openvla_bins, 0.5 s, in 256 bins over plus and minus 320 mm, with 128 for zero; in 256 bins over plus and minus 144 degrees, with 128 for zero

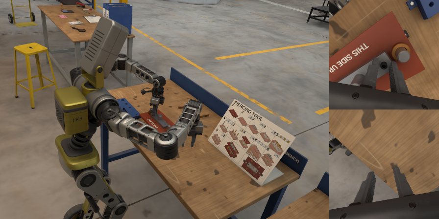R 111 167 1379, -10 85 51, 99 6 10, 35. L -61 20 1720, -14 84 52, 25 -48 84, 22. Base. Camera 1032, 10 -85 -51

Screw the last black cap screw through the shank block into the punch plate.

128 128 128 128 128 128 82 127 119 125 128 126 127 73 128 128 128
